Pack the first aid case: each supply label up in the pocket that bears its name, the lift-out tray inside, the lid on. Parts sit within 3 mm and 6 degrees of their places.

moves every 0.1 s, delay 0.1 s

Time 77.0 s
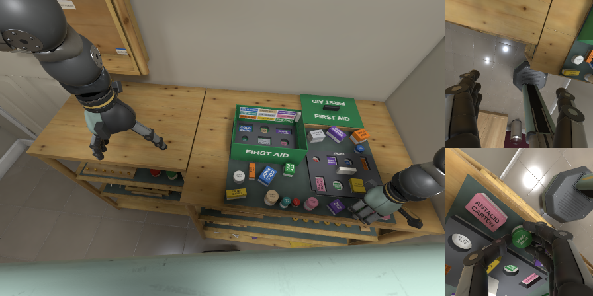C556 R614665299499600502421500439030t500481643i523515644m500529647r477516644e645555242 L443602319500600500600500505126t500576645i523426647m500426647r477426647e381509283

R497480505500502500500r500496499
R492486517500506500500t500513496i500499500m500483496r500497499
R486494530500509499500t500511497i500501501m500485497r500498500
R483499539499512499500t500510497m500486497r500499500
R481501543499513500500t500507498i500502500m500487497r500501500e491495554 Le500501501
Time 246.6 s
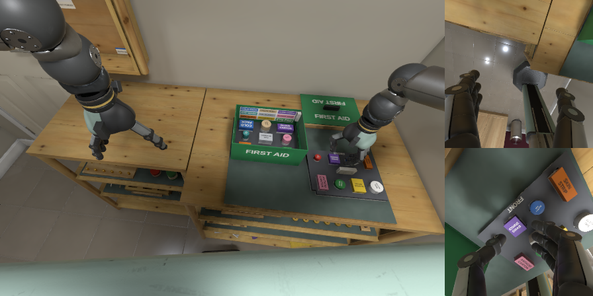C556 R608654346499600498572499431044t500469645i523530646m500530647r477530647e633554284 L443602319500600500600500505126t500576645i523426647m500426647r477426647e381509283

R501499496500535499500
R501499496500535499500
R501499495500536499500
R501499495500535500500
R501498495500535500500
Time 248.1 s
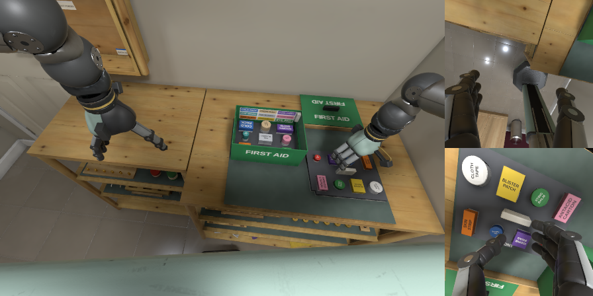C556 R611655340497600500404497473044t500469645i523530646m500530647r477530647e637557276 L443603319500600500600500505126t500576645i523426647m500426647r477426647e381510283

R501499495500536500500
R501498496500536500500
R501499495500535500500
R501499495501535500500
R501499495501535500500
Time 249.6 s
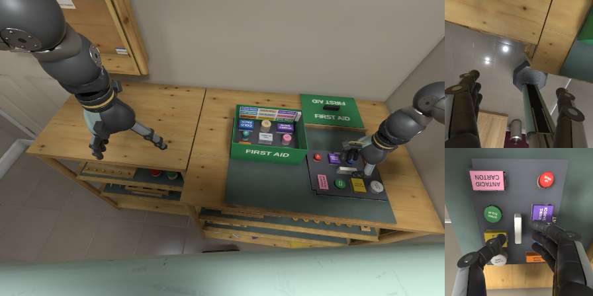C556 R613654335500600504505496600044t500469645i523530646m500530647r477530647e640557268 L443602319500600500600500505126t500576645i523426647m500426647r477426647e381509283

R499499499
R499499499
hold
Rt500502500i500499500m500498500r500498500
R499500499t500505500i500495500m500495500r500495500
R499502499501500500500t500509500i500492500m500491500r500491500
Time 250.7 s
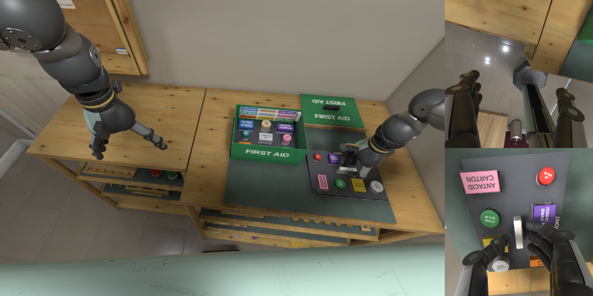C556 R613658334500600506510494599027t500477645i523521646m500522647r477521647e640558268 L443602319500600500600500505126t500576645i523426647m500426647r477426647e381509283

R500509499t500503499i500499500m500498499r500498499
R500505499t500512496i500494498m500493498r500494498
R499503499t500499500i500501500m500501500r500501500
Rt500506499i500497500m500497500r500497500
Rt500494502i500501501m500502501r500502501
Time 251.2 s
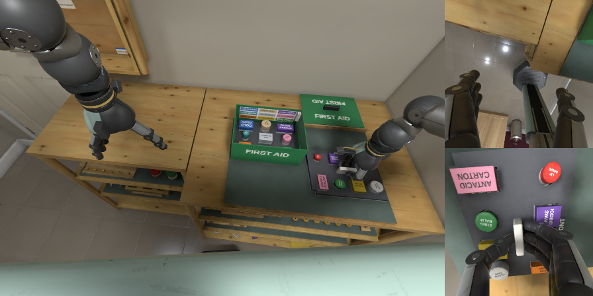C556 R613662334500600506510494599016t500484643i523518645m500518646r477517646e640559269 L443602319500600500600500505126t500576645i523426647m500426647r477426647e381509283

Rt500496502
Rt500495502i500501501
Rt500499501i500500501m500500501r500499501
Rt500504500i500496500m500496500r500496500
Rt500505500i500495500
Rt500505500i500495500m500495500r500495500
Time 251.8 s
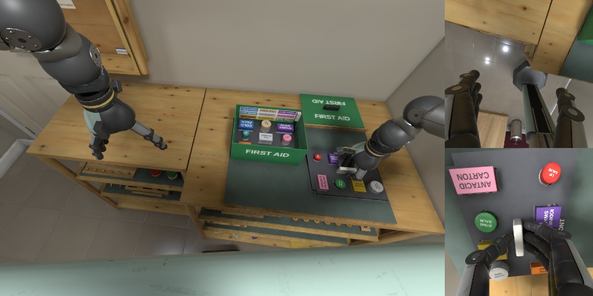C556 R613662334500600506510494599017t500482645i523516647m500517646r477516647e640559269 L443602319500600500600500505126t500576645i523426647m500426647r477426647e381509283

Rt500505500i500495500m500496500r500495500
Rt500499500i500495500m500496500
Rt500501500i500499500m500499500r500499500
Rt500513494i500493497m500494497r500494497
Rt500526487i500487494m500488495r500488495
R499499498t500533480i500482491m500483492r500483492
R499497498t500531481r500483492
R499492499r500482492
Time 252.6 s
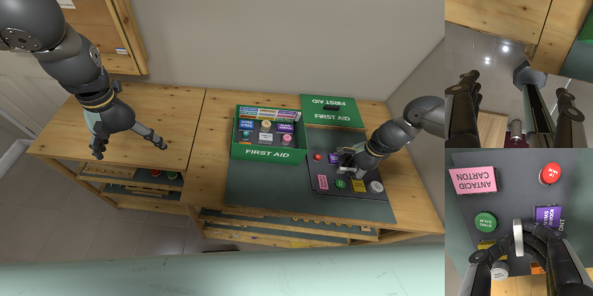C556 R613663334500600506510494599008t500487644i523512647m500512646r477512646e640559268 L443602319500600500600500505126t500576645i523426647m500426647r477426647e381509283

R499485499i500482492
R499472499
R499459500
R498449501
R497448500500498500500
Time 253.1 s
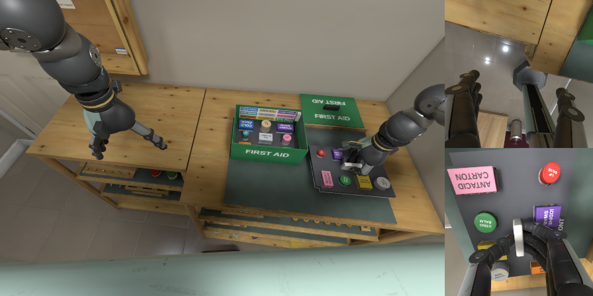C556 R613652334500600506510494599008t500487644i523512647m500512646r477512646e640556266 L442602319500600500600500505126t500576645i523426647m500426647r477426647e381509283

R494458502500493500500e500489503
R490470504499489500500e498488509
R488477506499486500500e496486513 Le501500501
R482483509499478500500e493488518
R475487512499469500500e490485524
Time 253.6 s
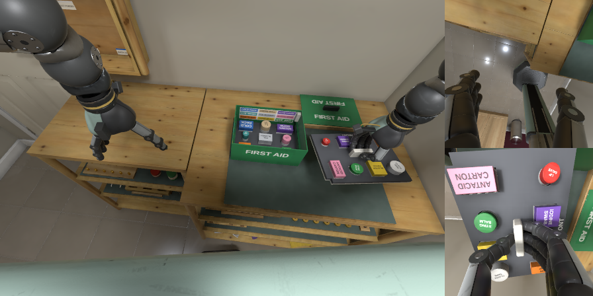C556 R609633336499600506495494600008t500487644i523512647m500512646r477512646e640550267 L443603319500600500600500505126t500576645i523426647m500426647r477426647e381510283

R470493513499465500500e488480527
R470496514499464500500e485476529
R471497514499463500500e483480530
R471497514499464500500e482484529
R471499513499464500500e480490530
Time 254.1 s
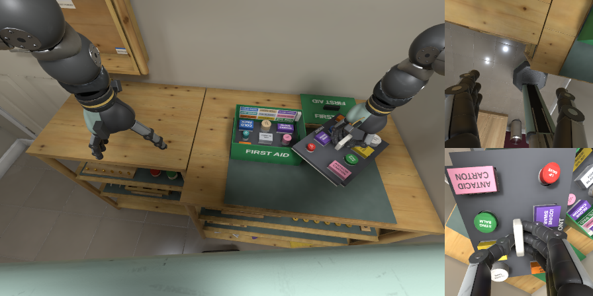C556 R595629344496600502435496576008t500487644i523512647m500512646r477512646e634540281 L443602319500600500600500505126t500576645i523426647m500426647r477426647e381509283

R470498514499464500500e479491529
R470498514499463500500e476492530
R470497514499463500500e475491528
R470497514500464500500e473491527
R470497514500464500500e472492526
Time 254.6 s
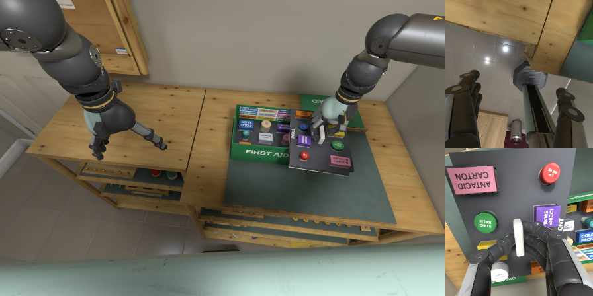C556 R579629352497600498401497515008t500487644i523512647m500512646r477512646e622535296 L443602318500600500600500505126t500576645i523426647m500426647r477426647e381509283

R471497513500464499500e470492525
R470498514500463499500e468492524
R471498513500463499500e468493522
R471497513500464500500e467492520
R471498513500464500500
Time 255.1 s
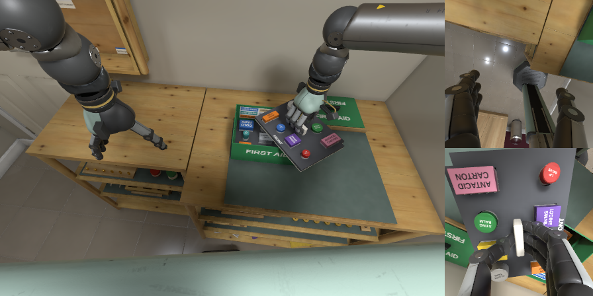C557 R563629360501600496415499448008t500487644i523512647m500512646r477512646e606530309 L443602318500600500600500505126t500576645i523426647m500426647r477426647e381509282

R471498514501463499500
R472497513501464499500
R473497512501466499500
R478498510501473500500
R483498507501480500500
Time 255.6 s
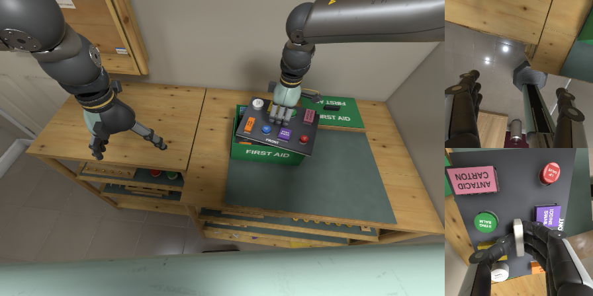C557 R549629367504600498461500408008t500487644i523512647m500512646r477512646e589527317 L443602318500600500600500505126t500576645i523426647m500426647r477426647e382509282

R492498503500489500500
R497498500500495500500
hold
hold
hold
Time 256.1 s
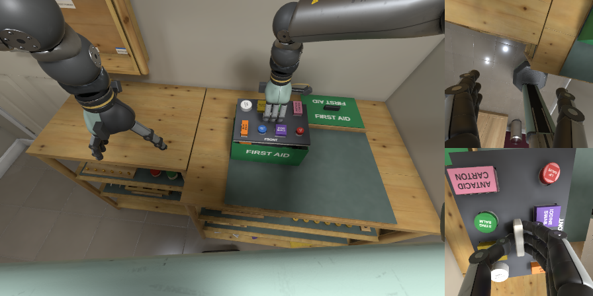C557 R542629370505600499487500401008t500487644i523512647m500512646r477512646e584526319 L443602318500600500600500505126t500576645i523426647m500426647r477426647e382509282

R500498499
Rt500529483i500481491
hold
R501498498
R501498498500499500500
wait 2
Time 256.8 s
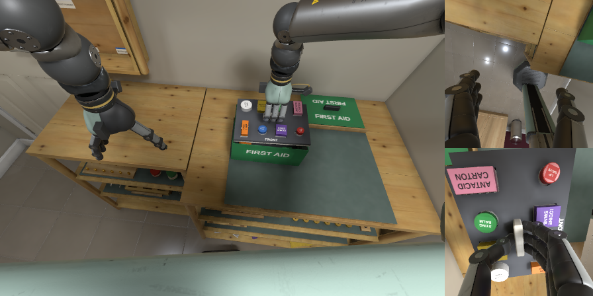C557 R542629370505600499488500401008t500487644i523512647m500512646r477512646e584526319 L443602318500600500600500505126t500576645i523426647m500426647r477426647e382509282

R501498499
R501500499
R502502498499501501500
R501504498
R501504499
R500504498
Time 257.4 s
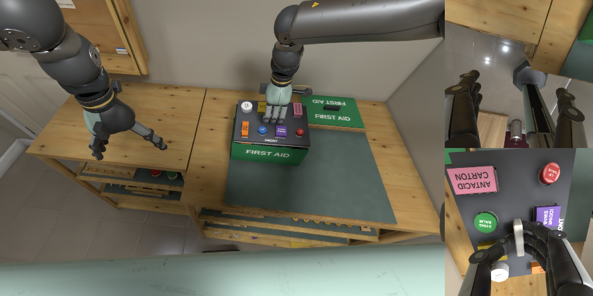C557 R543631370504600498487499401008t500487644i523512647m500512646r477512646e584527319 L443602318500600500600500505126t500576645i523426647m500426647r477426647e382509282

R500503498
R499501497
R498500496499500500500
R499501497498500501500
R500502499498500502500
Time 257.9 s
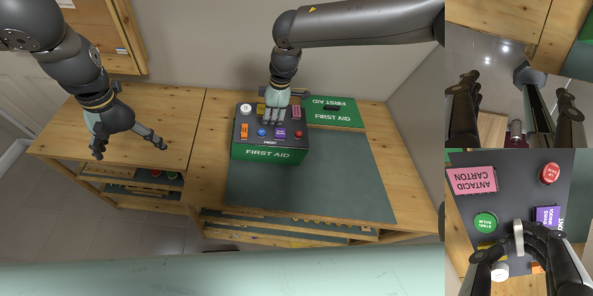C557 R542633370504600497487498401008t500487644i523512646m500512646r477512646e584529319 L443602318500600500600500505126t500576645i523426647m500426647r477426647e382509282

R501503499497500503500
R502503499497500503500
R502503499498500502500
R501503498499500501500
R501503498499500501500
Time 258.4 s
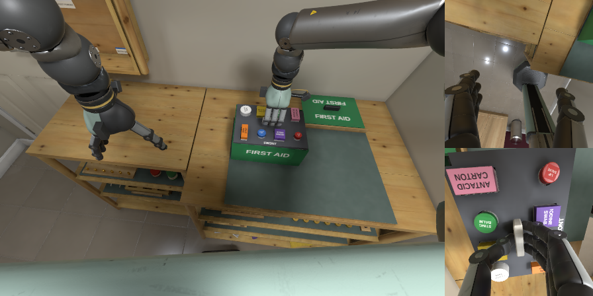C557 R543635370500600493487493401008t500487644i523512646m500512646r477512646e584531320 L443602318500600500600500505126t500576645i523426647m500426647r477426647e382509282

R501504499
R501505499
R500504499
R500503499
R500503499
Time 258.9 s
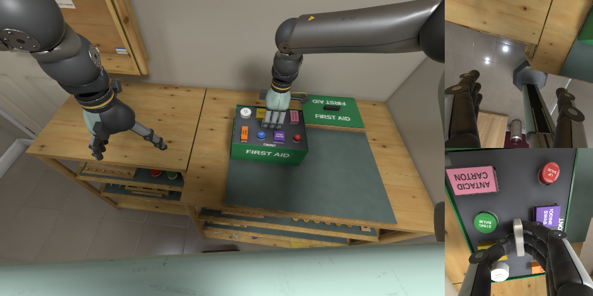C557 R543639370499600492488492401008t500487644i523512646m500512646r477512646e583534321 L443602318500600500600500505126t500576645i523426647m500426647r477426647e382509282

R500503498r500481491
R500503498
R500504499
R500504499
R501503498
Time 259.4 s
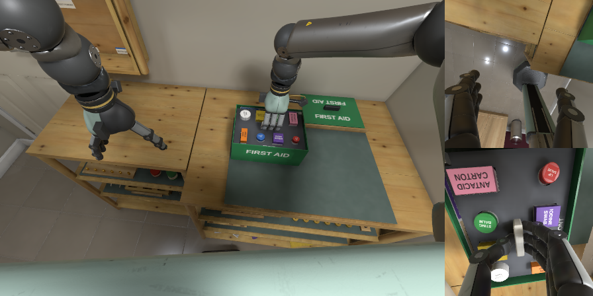C557 R543642370499600492488492401008t500487644i523512646m500512646r477512646e583535321 L443602318500600500600500505126t500576645i523426647m500426647r477426647e382509282

R501503499
R500504499
R500503499
R500503498
R500504498
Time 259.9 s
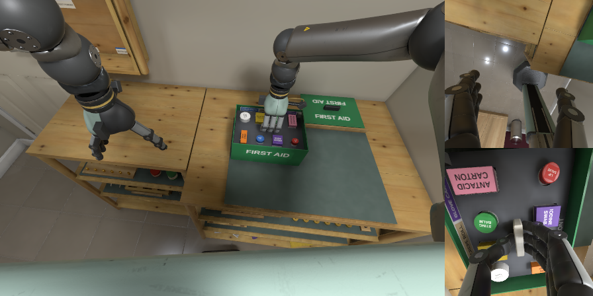C557 R543645371499600492488492401008t500487644i523512646m500512646r477512646e583537322 L443602318500600500600500505126t500576645i523426647m500426647r477426647e382509282

R500504498
R500503499
R501503499
R501502498e500507501
R500498498e497502501
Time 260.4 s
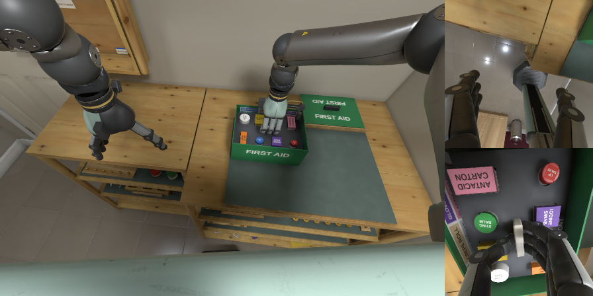C556 R543647371499600492488492401008t500487644i523512646m500512646r477512646e582539322 L443602318500600500600500505126t500576645i523426647m500426647r477426647e382509283

Re496499501
R500498499
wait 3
R501500498t500520491i500487495m500489496r500487495
Rt500505498i500497499m500497499r500497499
Rt500499500i500501500m500501500r500501500
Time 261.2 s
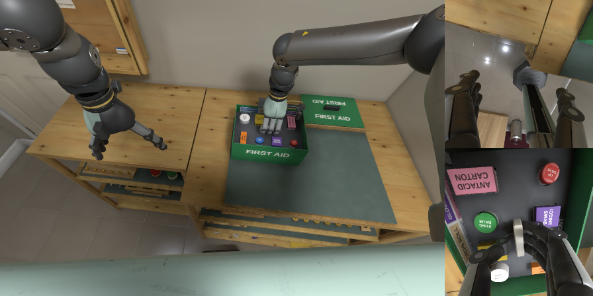C557 R543647371499600492488492401008t500487644i523512647m500512646r477512646e583539322 L443602318500600500600500505126t500576645i523426647m500426647r477426647e382509282

R501499499
Rt500500499i500501500m500501500r500501500
R501498499t500500499m500501500
R501493498t500497500i500503500m500503500r500503500
R500486498t500496500i500504500m500504500r500504500
R500476499i500503500m500502500
R500470499t500499500i500503500m500501500
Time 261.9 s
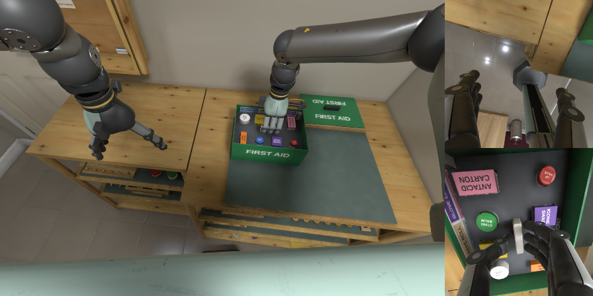C557 R543644370499600492488492401017t500482644i523516647m500517646r477516647e583537321 L443602318500600500600500505126t500576645i523426647m500426647r477426647e382509282

R500474499t500499501m500501500
R500483499
R501492499
Rt500499500
hold
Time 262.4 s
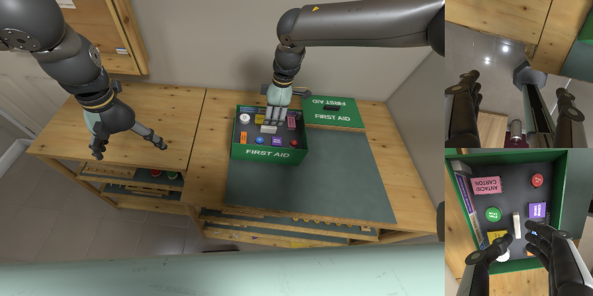C556 R543634371499600492488492401020t500480645i523519647m500518647r477518647e585531320 L443602318500600500600500505126t500576645i523426647m500426647r477426647e382509283

hold
hold
B498496506
B495489517
B491481530
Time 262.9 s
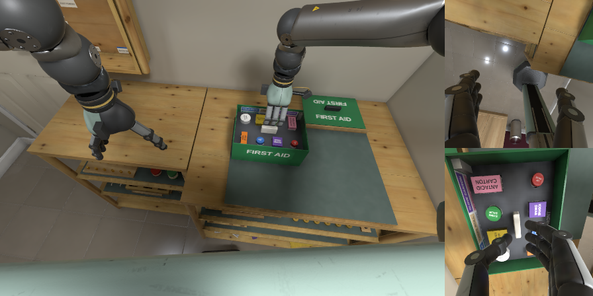C557 R543634370499600492488492401021t500480645i523519647m500518647r477518647e585531319 L443602318500600500600500505126t500576645i523426647m500426647r477426647e382509283

B488474541
R503498497 B486468551
B484462559
B482458566
B481454571
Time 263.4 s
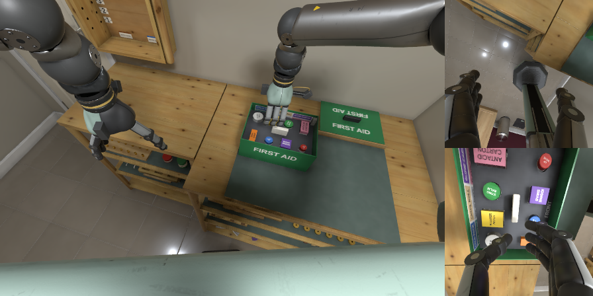C556 R543633371499600492488492401021t500480645i523519647m500518647r477518647e585531319 L443602318500600500600500505126t500576645i523426647m500426647r477426647e381509287

B480452575
B480452576
B481453574
B482455570
B483458565
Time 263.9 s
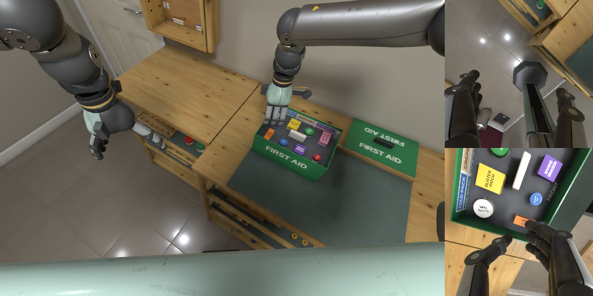C556 R543633371499600492488492401021t500480645i523519647m500518647r477518647e585531320 L443602319500600500600500505126t500576645i523426647m500426647r477426647e381509288

B484463558
B486468551
B489475540
B492482528
B495490516
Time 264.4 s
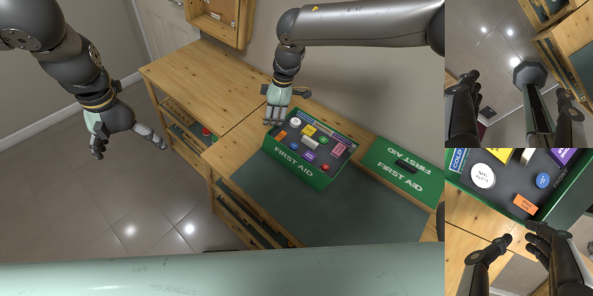C556 R543634371499600492488492401021t500480645i523519647m500518647r477518647e584532320 L443602319500600500600500505126t500576645i523426647m500426647r477426647e381509285

hold
hold
hold
hold
hold
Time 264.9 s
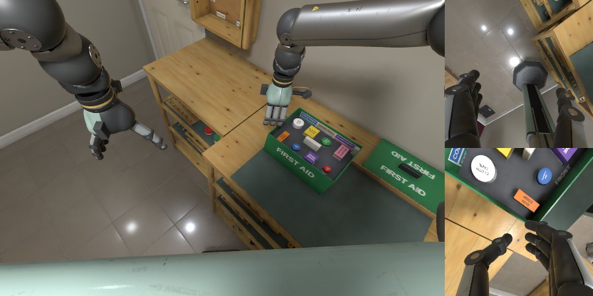C557 R543634371499600492488492401021t500480645i523519647m500518647r477518647e585531320 L443602318500600500600500505126t500576645i523426647m500426647r477426647e382509282

hold
hold
hold
hold
hold
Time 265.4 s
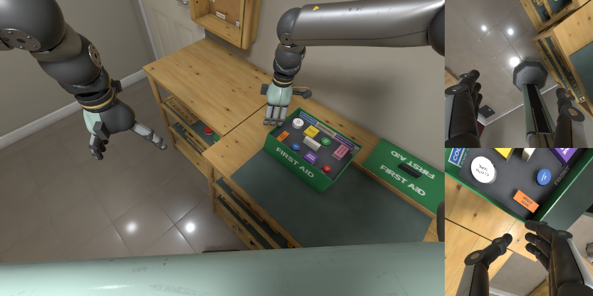C556 R543634371499600492488492401021t500480645i523519647m500518647r477518647e584531320 L443602318500600500600500505126t500576645i523426647m500426647r477426647e382509283

R507499497500501500500
R515499495500502500500
R528499492501504500500
R541499488501506500500
R552499485500507500500
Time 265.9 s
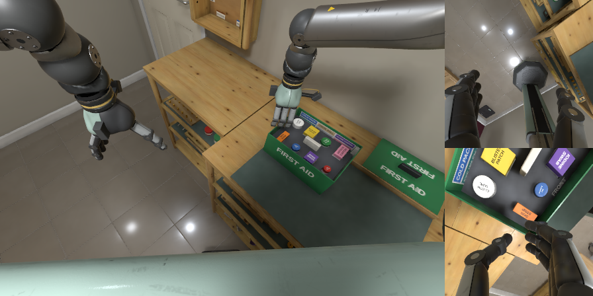C557 R552633368499600493483493402021t500480645i523519647m500518647r477518647e591531318 L443602318500600500600500505126t500576645i523426647m500426647r477426647e382509282

R559499484500509500500
R562499484500509500500e539501475
R560499483500509500500e535500474
R560500483500509500500e532501473
R560500484500509500500e530506473
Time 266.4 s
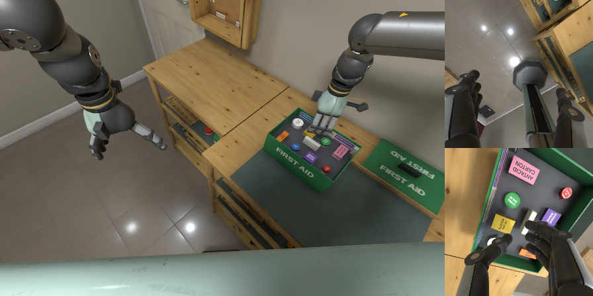C556 R584634360497600494467493406021t500480645i523519647m500518647r477518647e613531304 L443602318500600500600500505126t500576645i523426647m500426647r477426647e381509283

R561499484500509499500e529513473
R560499483501509499500e525512474
R559499483500509499500
R560499484500509499500
R559501484500509499500
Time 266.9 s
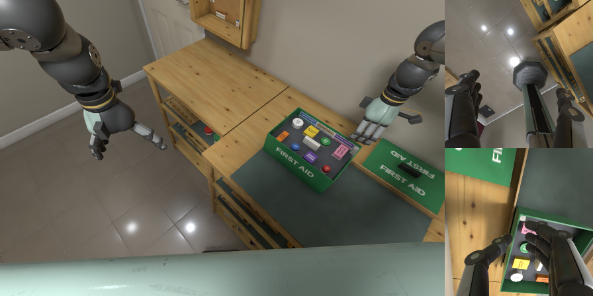C556 R618633352496600495451494413021t500480645i523519647m500518647r477518647e628536288 L443602318500600500600500505126t500576645i523426647m500426647r477426647e381509283

R559505484501509499500
R559514483501509499500
R559523483500509499500
R561532484500509499500e500524505
R559538485501509499500
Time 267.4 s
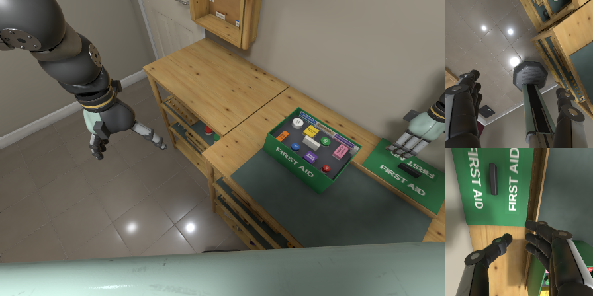C556 R652642344496600496437494423021t500479645i523519647m500518647r477518647e634542280 L443602319500600500600500505126t500576645i523426647m500426647r477426647e381509283

R552537485501508499500
R544530488501507499500e487533522
R529520492501504499500e485532520
R516513494500503499500e487522517
R507505497e491512510
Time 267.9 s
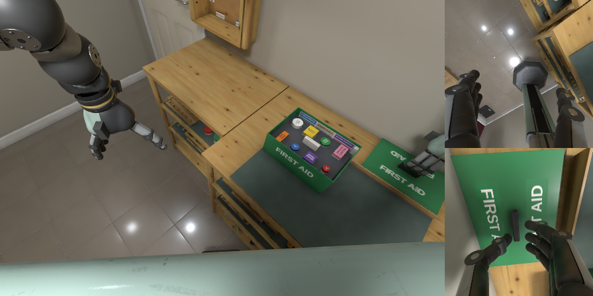C556 R676659338496600497428495431021t500479645i523519647m500518647r477518647e629559288 L442602319500600500600500505126t500576645i523426647m500426647r477426647e381509283

Re495506504
hold
hold
hold
hold
R497498499
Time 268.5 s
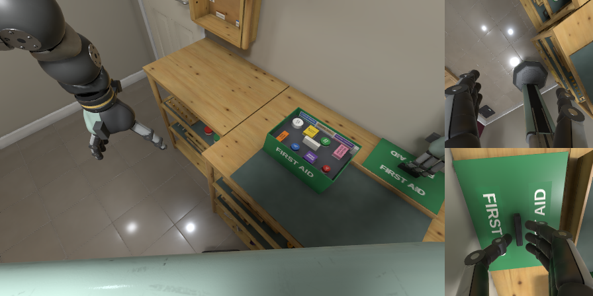C556 R677660338496600497427495432021t500479645i523519647m500518647r477518647e628561290 L442602319500600500600500505126t500576645i523426647m500426647r477426647e381509283

R496498499
hold
R498498499
hold
hold
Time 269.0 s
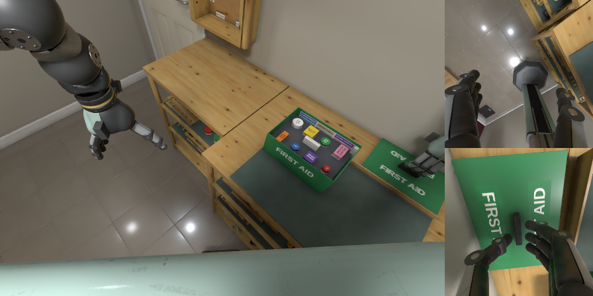C556 R677660338496600497427495432021t500479645i523519647m500518647r477518647e628561290 L442602319500600500600500505126t500576645i523426647m500426647r477426647e381509283

R499502498
R499506498501500500500
R499512498
R500515498
R499513498
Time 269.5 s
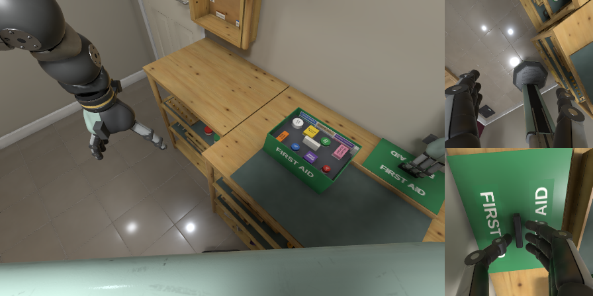C556 R677663338496600498427496432021t500479645i523519647m500518647r477518647e627563290 L442602319500600500600500505126t500576645i523426647m500426647r477426647e381509283

R498509499
hold
hold
hold
hold
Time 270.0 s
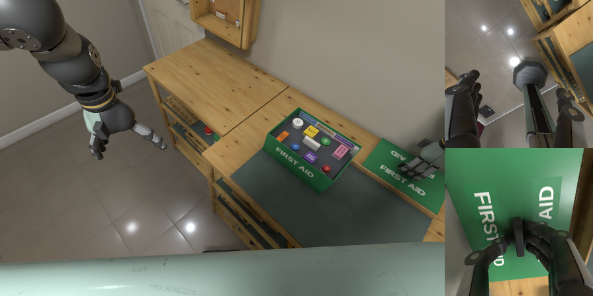C556 R677668338496600498427496432021t500479645i523519647m500518647r477518647e625567292 L442602318500600500600500505126t500576645i523426647m500426647r477426647e381509283

Rt500502500i500497500m500498500r500498500
Rt500505500i500494500m500495500r500495500
Rt500505500r500495500
Rt500505500i500494500m500495500r500494500
Rt500505500i500494500m500495500r500494500
Rt500503500i500499500m500499500r500499500
